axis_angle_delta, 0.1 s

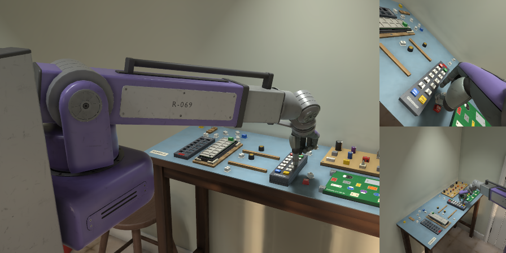R 645 -234 61, -1 2 -100, 98 20 0, 4, tips 15 32 122, 16 64 122, 6 37 87, -8 31 78, -18 32 71. Base. Camera -411 -571 559, 78 53 -34, 55 -83 -3

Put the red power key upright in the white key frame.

position: -1.5 -3.6 -0.5; rotation: -0.68 -0.08 0.73 1.7; gripper: 0.4; thumb: 0.0 0.0 0.0; index: 0.0 0.0 0.0; middle: 0.0 0.0 0.0; ring: 0.0 0.0 0.0; little: 0.0 0.0 0.0
base: 0.0 0.0 0.0
